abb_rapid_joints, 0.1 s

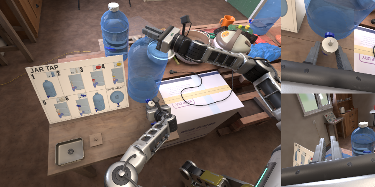R joints 88 36 -75 87 -161 35 65, 690 -109 415, 95 32 -1, 32 -95 0, 14. L joints 80 15 -105 95 26 -57 -96, 531 -54 75, 70 -30 -64, -39 -92 0, 38. Torso joints 378. Base. Camera 306 283 759, 39 -41 -82, -64 -76 8
T_ROB_R: MoveAbsJ [88.3,35.6,-75.5,87.1,-161.3,35.2,65.5], vmax, fine, tool0;
T_ROB_R: g_MoveTo 13.6;
T_ROB_L: MoveAbsJ [79.9,14.6,-105.4,95.3,25.6,-57.1,-95.8], vmax, fine, tool0;
T_ROB_L: g_MoveTo 38.2;
Set_torso [378.3];
Set_base [0.0,0.0,0.0];

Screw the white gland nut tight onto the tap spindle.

T_ROB_R: MoveAbsJ [86.2,35.4,-75.5,86.6,-163.5,34.5,66.5], vmax, fine, tool0;
T_ROB_R: g_MoveTo 14.1;
T_ROB_L: MoveAbsJ [79.2,13.1,-104.7,94.5,25.3,-60.7,-93.5], vmax, fine, tool0;
T_ROB_L: g_MoveTo 44.2;
Set_torso [377.3];
Set_base [-0.1,0.0,0.0];
